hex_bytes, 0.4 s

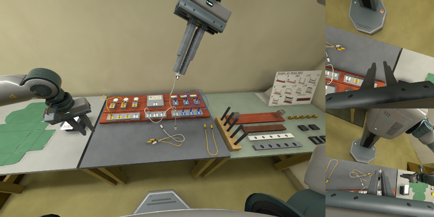R 51 154 308, -33 87 -37, -92 -38 -5, 10. L -348 440 273, 0 100 0, -87 0 -49, 26. Base. Camera 682, 0 73 69, 100 0 0

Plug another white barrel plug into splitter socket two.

800800800800800800FFF800800800800800800CCD800800800
